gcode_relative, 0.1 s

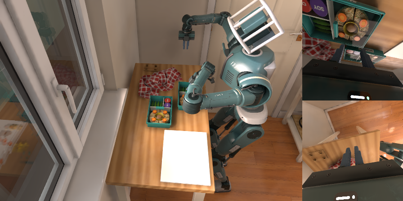R 359 -400 154, -1 0 -100, -100 1 1, 13. L 342 39 111, 44 -1 -90, 1 100 -1, 49. Base. Camera 438 1136 1099, 9 -71 -70, -100 -10 -3

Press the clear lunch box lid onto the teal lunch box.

T2 G91 G1 X4.8 Y22.0 Z7.5 A0.0 B0.0 C0.0 S59.9
